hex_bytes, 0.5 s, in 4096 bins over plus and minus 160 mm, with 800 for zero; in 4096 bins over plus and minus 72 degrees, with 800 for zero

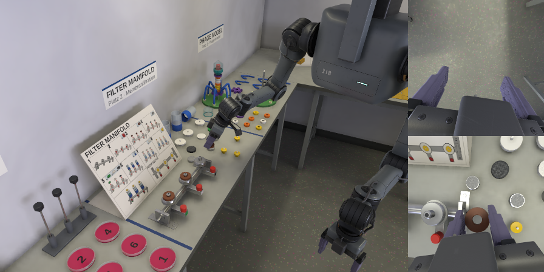R 19 787 1119, -42 90 9, 22 0 97, 42. L 411 842 563, 0 100 0, -65 0 76, 94. Base. Camera 904, 0 56 83, 100 0 0

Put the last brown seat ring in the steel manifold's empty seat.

9313F87BA8188057C2A9A800800800800800800000800800800
